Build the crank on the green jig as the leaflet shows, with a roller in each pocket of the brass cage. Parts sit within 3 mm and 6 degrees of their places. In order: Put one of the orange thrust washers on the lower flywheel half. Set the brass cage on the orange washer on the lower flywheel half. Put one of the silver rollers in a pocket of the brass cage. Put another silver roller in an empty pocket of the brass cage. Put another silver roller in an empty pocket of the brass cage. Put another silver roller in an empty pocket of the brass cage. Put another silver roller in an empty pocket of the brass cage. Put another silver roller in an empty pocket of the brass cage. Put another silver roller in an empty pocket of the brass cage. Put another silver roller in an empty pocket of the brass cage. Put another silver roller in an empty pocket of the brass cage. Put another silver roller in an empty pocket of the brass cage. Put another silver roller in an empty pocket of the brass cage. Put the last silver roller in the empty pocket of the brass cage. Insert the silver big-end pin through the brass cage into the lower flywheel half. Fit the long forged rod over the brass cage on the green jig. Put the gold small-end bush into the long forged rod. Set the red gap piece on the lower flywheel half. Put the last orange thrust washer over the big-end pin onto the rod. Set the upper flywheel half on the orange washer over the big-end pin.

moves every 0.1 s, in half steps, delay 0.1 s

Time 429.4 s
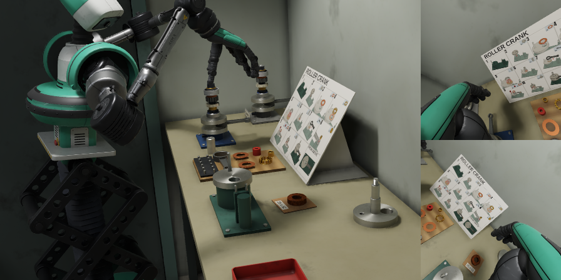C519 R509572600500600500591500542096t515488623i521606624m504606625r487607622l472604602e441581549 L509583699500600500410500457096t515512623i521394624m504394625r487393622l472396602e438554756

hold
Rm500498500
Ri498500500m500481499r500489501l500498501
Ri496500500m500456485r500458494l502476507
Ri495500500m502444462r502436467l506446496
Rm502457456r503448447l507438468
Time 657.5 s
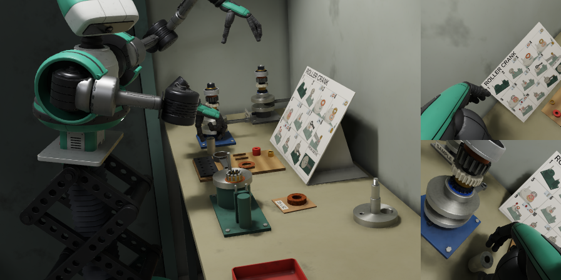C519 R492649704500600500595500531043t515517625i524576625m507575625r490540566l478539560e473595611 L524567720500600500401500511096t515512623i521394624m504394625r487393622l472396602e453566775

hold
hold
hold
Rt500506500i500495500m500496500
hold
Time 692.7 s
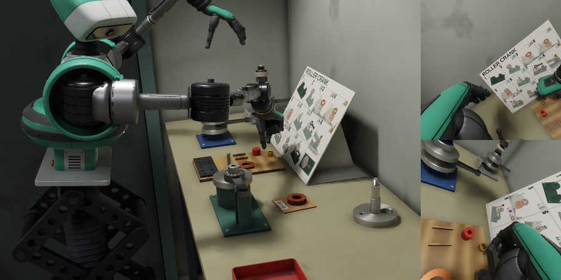C519 R538645670500600500546500589021t515522625i515572625m506543575r490540566l479539560e494581572 L509567704500600500401500486096t515512623i521394624m504394625r487393622l472396602e425564740

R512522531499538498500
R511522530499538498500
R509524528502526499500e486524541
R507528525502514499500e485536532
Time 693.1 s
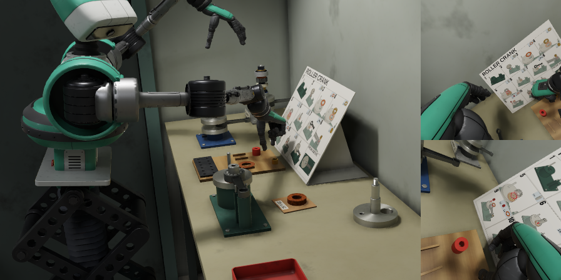C519 R540649677500600500565500576021t515522625i515572625m506543575r490540566l479539560e492582582 L509567705500600500401500486096t515512623i521394624m504394625r487393622l472396602e425564740

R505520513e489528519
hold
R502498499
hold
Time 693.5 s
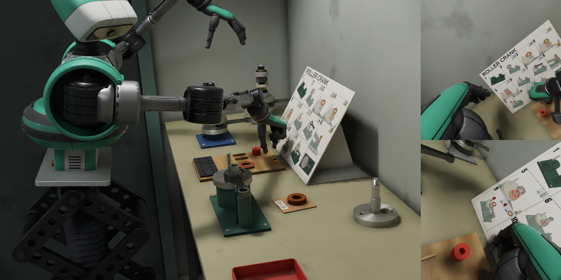C519 R541652678500600500567500574021t515522625i515572625m506543575r490540566l479539560e490586584 L510567704500600500401500486096t515512623i521394624m504394625r487393622l472396602e425564740

hold
hold
hold
R503488478e507506474
R506478455e515506445
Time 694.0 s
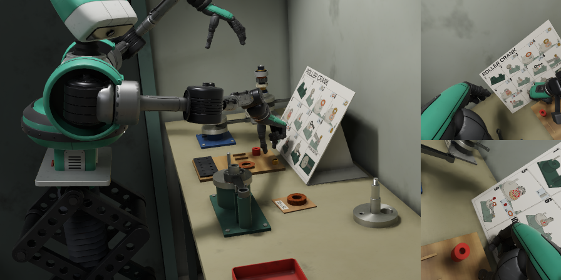C519 R541652677500600500567500574021t515522625i515572625m506543575r490540566l479539560e491586582 L509567705500600500401500486096t515512623i521394624m504394625r487393622l472396602e425564740

R512480427e520500421
R512494417
R510508429
R504522454
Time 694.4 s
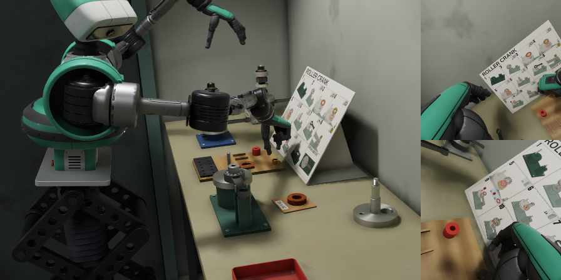C519 R543650662501600500567499574021t515522625i515572625m506543575r490540566l479539560e494587567 L509567704500600500401500486096t515512623i521394624m504394625r487393622l472396602e425564740

R501518479
hold
R500500500
hold
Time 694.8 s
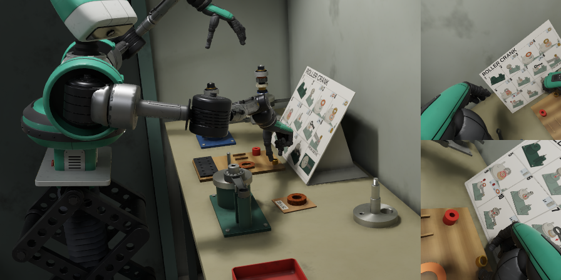C519 R543652660500600500567500574021t515522625i515572625m506543575r490540566l479539560e494588565 L509567704500600500401500486096t515512623i521394624m504394625r487393622l472396602e425564740

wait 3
R498502501
R498506501
R500510500
R500512500
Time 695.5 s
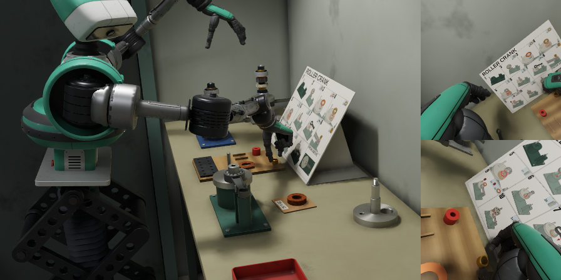C519 R543653660500600500567500574021t515522625i515572625m506543575r490540566l479539560e494588565 L509567704500600500401500486096t515512623i521394624m504394625r487393622l472396602e425564740

R500512500
R500512500
R500510500
R499512498
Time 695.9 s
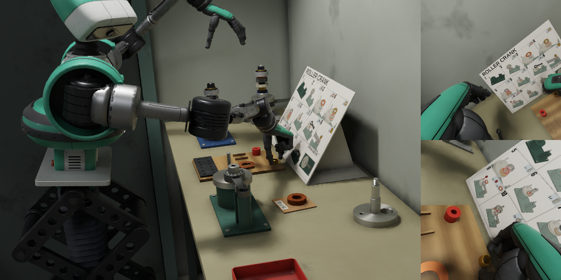C519 R543656660500600500567500574021t515522625i515572625m506543575r490540566l479539560e493590566 L509567704500600500401500486096t515512623i521394624m504394625r487393622l472396602e425564740

R500512500
R500512500
R499500498
Ri499501500
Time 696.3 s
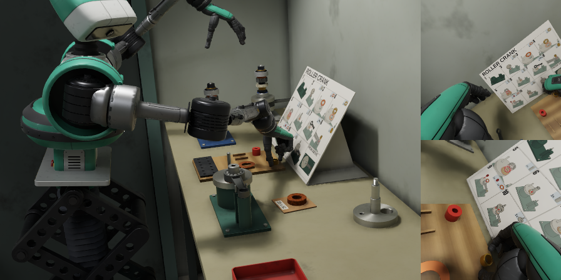C519 R543657660500600500567500574021t515522625i515572625m506543575r490540566l479539560e493590566 L509567704500600500401500486096t515512623i521394624m504394625r487393622l472396602e425564740

R500500500
hold
hold
hold
R500494500
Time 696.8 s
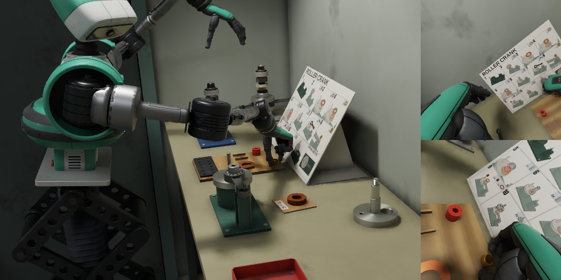C519 R543657660500600500567500574021t515521625i515572625m506543575r490540566l479539560e493590566 L509567704500600500401500486096t515512623i521394624m504394625r487393622l472396602e425564740

R500490500
R502490499
hold
R500498500
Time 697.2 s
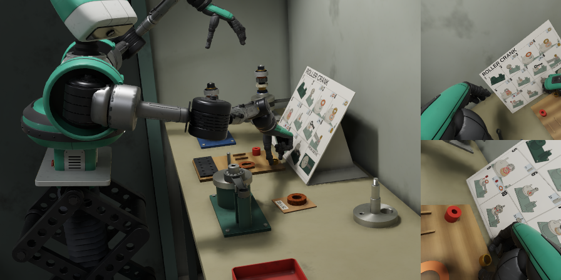C519 R543655660500600500567500574021t515521625i515572625m506543575r490540566l479539560e493590565 L509567704500600500401500486096t515512623i521394624m504394625r487393622l472396602e425564740

hold
hold
R497500500
R496500501
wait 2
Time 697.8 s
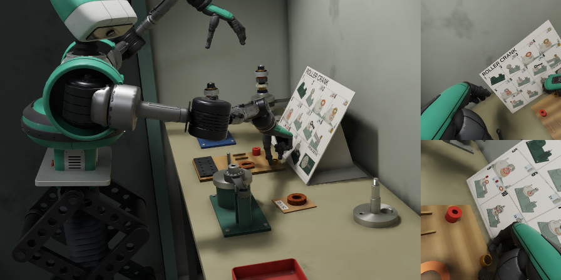C519 R543655660500600500567500574021t515521625i515572625m506543575r490540566l479539560e493590565 L509567704500600500401500486096t515512623i521394624m504394625r487393622l472396602e425564740

hold
Rt500506500i500495500
hold
Ri500495500
Rt500505500i500495500
Rt500505500i500495500
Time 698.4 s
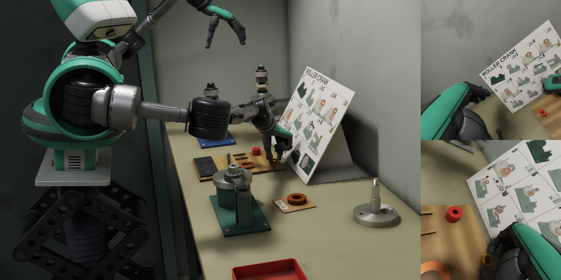C519 R543655660500600500567500574013t515527625i515567625m506543574r490540566l479539560e493590565 L509567704500600500401500486096t515512623i521394624m504394625r487393622l472396602e425564740

R499498498i501495500
Rt500505500i501494500
Rt500505500i500496500
Rt500506498i500494498m500500499r500500499
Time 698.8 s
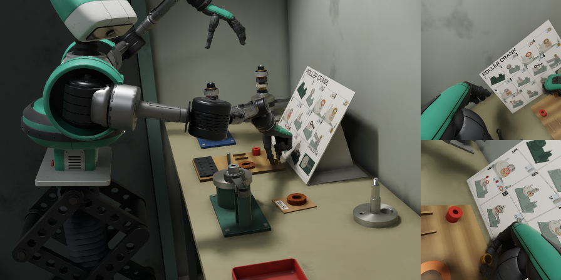C519 R543655660500600500567500574007t515531625i516563626m506543574r490540566l479539560e493590565 L509567704500600500401500486096t515512623i521394624m504394625r487393622l472396602e425564740

Rt501512496i502488496m500500497r500500497l500500497
Rt502517493i503483493
Ri503484494m500500497r500500497
R499490498t502518494i503483494m500500497r500500497l501500497
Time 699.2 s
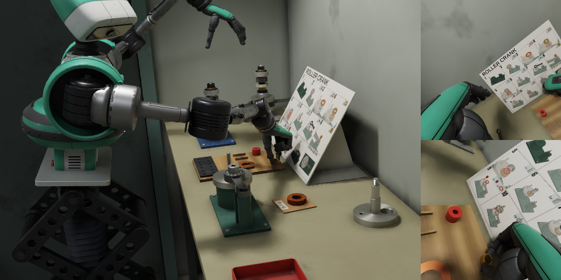C519 R543655660500600500567500574005t515532624i516561625m506543572r490540563l479539557e493590565 L509567704500600500401500486096t515512623i521394624m504394625r487393622l472396602e425564740

R498472494m500500497r500500497
R493452478500496500500i502483494m500500497r500500497
R485442451500486500500m500500497r500500497l500500498
R477442422500478500500
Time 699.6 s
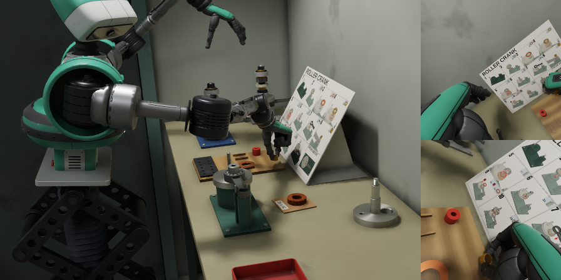C519 R542649657500600500565500576005t515533624i516562625m506544568r490540560l479539555e494586558 L509567705500600500401500486096t515512623i521394624m504394625r487393622l472396602e425564740

R471448404500474503500m500500497r500501497l500501498e492470392
R466458395500472503500e482474390
R466462392498470501500m500500497l500501498e472478390
R464468389498470501500e463486391
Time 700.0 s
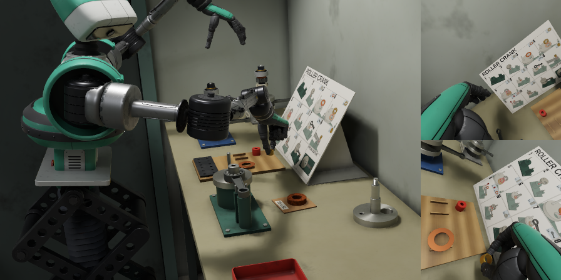C519 R536639638501600500551499586005t515533624i515561625m506544565r491541557l479540552e491582536 L509567704500600500401500486096t515512623i521394624m504394625r487393622l472396602e425564740

R465468387500470503500m500501498r499501499l500501499e456486398
R465472387500470503500
R465474387501470502500
R463480387500472503500r500502499l500501500
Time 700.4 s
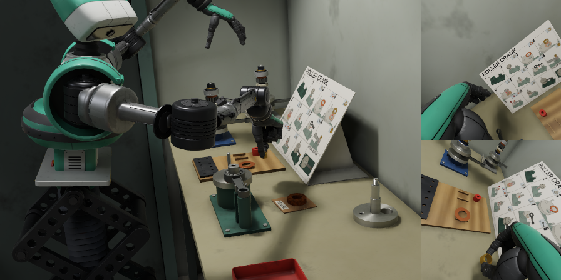C519 R529633616501600500532500595005t515533624i515561625m507545563r490542556l478541551e481579516 L510567704500600500401500486096t515512623i521394624m504394625r487393622l472396602e425564740

R464480386500472503500
R464482386498470501500
R464484386498470501500
R464486386500470503500
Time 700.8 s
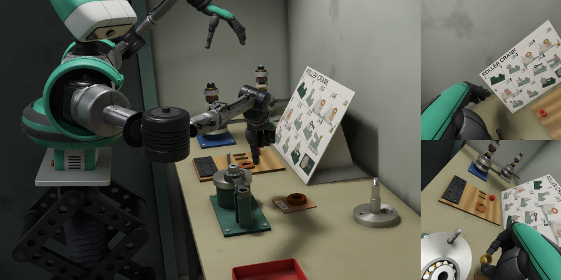C519 R521629593501600500513500599005t515533624i515561625m507545563r490543556l478542551e467578502 L509567704500600500401500486096t515512623i521394624m504394625r487393622l472396602e425564740

R464488386500472503500
R465492387500472503500
R468496393498474501500
R474502411498478501500
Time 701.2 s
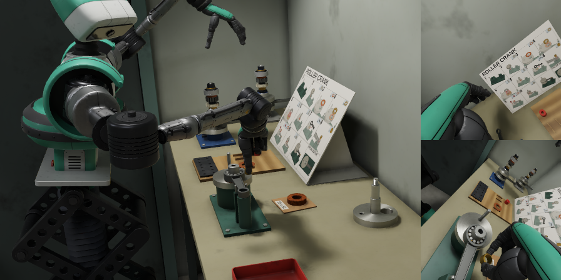C519 R514627571500600500494500600005t515533624i515561625m507545563r490543556l478542551e453576493 L509567704500600500401500486096t515512623i521394624m504394625r487393622l472396602e425564740

R480508435
R488510461501494502500
R494506482
hold
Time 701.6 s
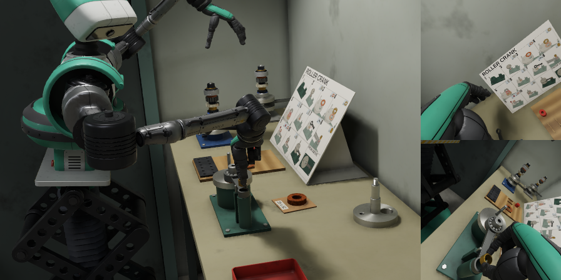C519 R510628559500600501486499599005t515533624i515561625m507545563r490543556l478542551e447574491 L509567704500600500401500486096t515512623i521394624m504394625r487393622l472396602e425564740

R500500500498500501500
hold
hold
hold
